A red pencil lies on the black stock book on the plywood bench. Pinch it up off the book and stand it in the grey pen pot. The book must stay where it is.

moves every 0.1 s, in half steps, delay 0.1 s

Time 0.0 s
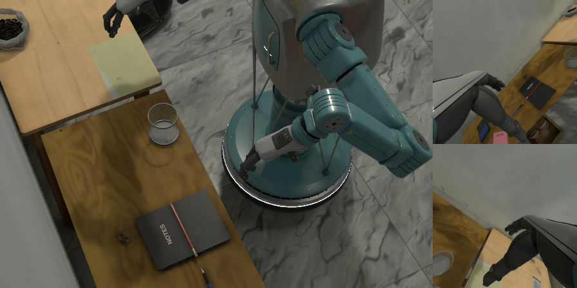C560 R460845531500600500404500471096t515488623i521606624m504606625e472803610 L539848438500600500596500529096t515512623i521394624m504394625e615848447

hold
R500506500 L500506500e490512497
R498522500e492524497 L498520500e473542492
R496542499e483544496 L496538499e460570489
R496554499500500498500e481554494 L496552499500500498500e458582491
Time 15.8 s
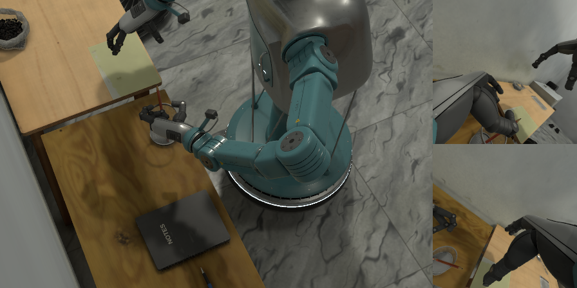C560 R460862531500600500404500471096t515488623i521606624m504606625e465822608 L476889504482526595598500519028t516483606i516424608m506456574e555833436

hold
hold
hold
hold
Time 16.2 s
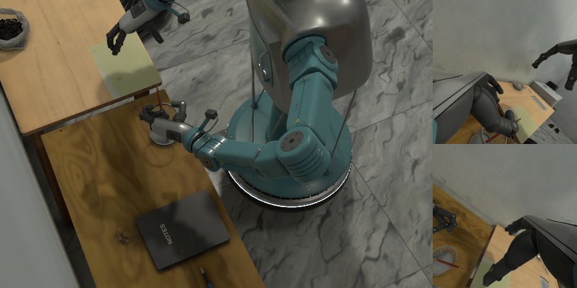C560 R460862531500600500404500471096t515488623i521606624m504606625e465822608 L476889504482526595598500519028t516483606i516424608m506456574e555833436

hold
hold
hold
hold
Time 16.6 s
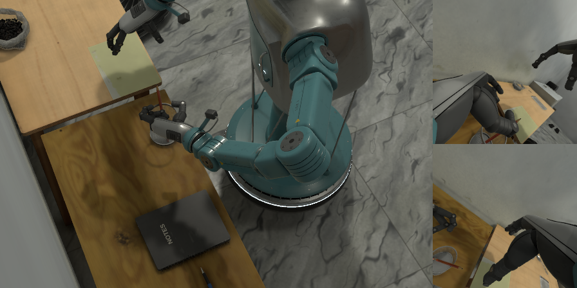C560 R460862531500600500404500471096t515488623i521606624m504606625e465822608 L476889504482526595598500519028t516483606i516424608m506456574e555833436

done
